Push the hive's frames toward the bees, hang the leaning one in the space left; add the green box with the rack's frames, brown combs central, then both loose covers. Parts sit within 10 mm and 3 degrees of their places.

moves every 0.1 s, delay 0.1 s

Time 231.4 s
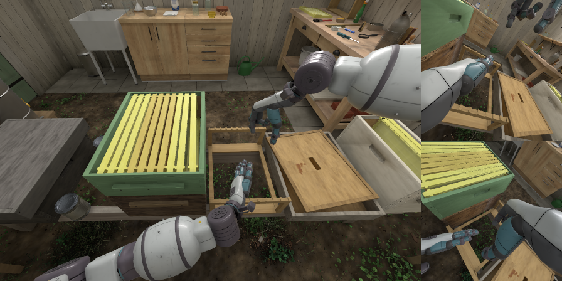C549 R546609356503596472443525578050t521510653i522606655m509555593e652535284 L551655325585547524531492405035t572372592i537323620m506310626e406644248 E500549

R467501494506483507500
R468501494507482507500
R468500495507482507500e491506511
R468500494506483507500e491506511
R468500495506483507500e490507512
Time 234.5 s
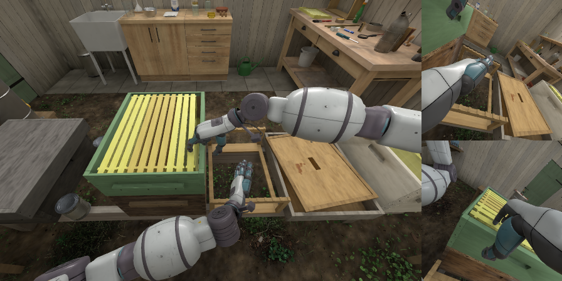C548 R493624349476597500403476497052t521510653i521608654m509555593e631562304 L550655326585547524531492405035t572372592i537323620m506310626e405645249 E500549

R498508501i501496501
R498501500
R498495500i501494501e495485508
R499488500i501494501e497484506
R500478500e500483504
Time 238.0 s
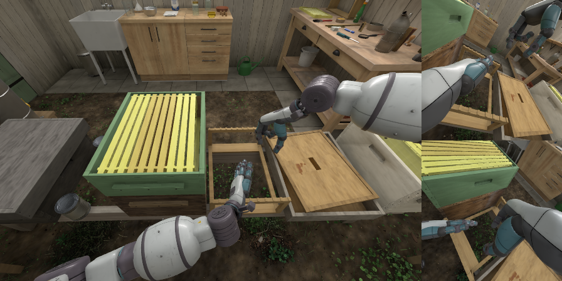C549 R557624356502596471443525579033t521521654i522594654m509555593e656543278 L551655326585547524531492405035t572372592i537323620m506310626e406644248 E500549

R528510506494518493500e501496499
R528512506494518493500
R528512506494518493500
R528511505494517493500
R528511505494517493500
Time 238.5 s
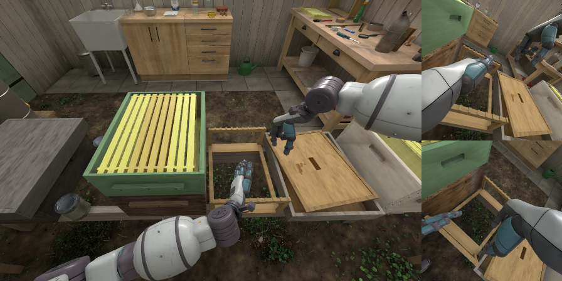C549 R572630359502592460475539588033t521521654i522594654m509555593e657542277 L551655325585547524531492405035t572372592i537323620m506310626e406644248 E500549

R528512505493517493500
R528512506493518493500e497499505
R528512506494518493500e497498505
R528511506494518493500e497499505
R528512505494517493500e496501506
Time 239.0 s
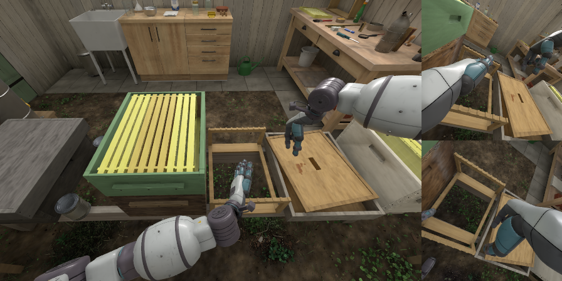C549 R586636361497586449508551586033t521521654i522594654m509555593e656543279 L551655326585547524531492405035t572372592i537323620m506310626e406644248 E500549

R528511505494517493500
R529512505493517493500
R529513505493518493500
R529512506494518493500
R529511505494517493500
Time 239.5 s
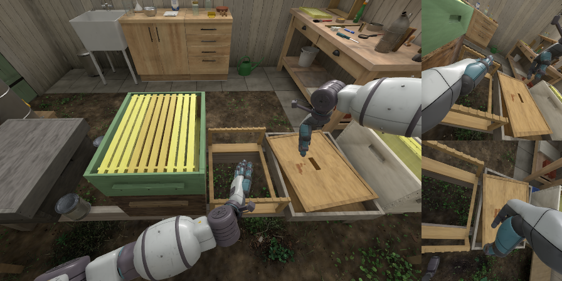C549 R601642363489580441540558571033t521521654i522594654m509555593e654544282 L551656326585547524531492405035t572372592i537323620m506310626e406645248 E500549

R529511504494517493500e493501511
R529511504493517493500
R527510505494517493500
R524510505495515493500
R520508504496512495500
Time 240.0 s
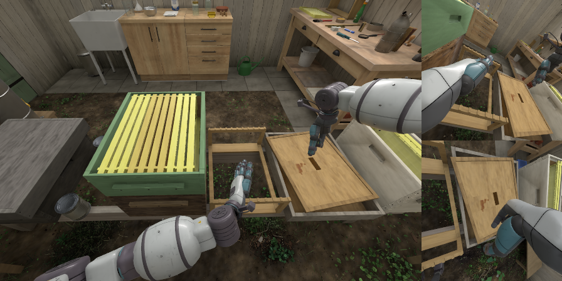C549 R615647365478575438565559548033t521521654i522594654m509555593e650546286 L551655326585547524531492405035t572372592i537323620m506310626e406644248 E500549

R514505502497508496500
R507502501
R502501500499501499500
hold
hold
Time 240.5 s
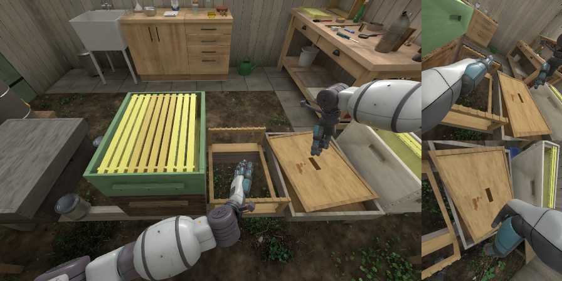C549 R619649366475573437572558539033t521521654i522594654m509555593e648548289 L551655326585547524531492405035t572372592i537323620m506310626e406644248 E500549

Lt501500500
Lt513509505i497506506m500509509
Lt528539525i492520519m499555529
Lt516575547i487534527m500611512
Lt475603555i489533522m502615463
Lt426602537i493529515m503572439
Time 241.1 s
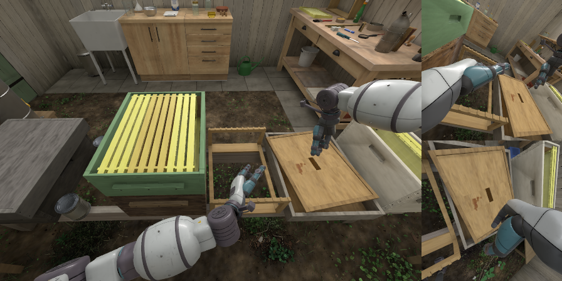C549 R619649366475573437572558539033t521521654i522594654m509555593e648548289 L551655326585547524531492405031t597426628i526349643m506401650e406644248 E500549

Lt438567514
Lt460534498
Lt486513496m500501496
Lt493505498
B500498501
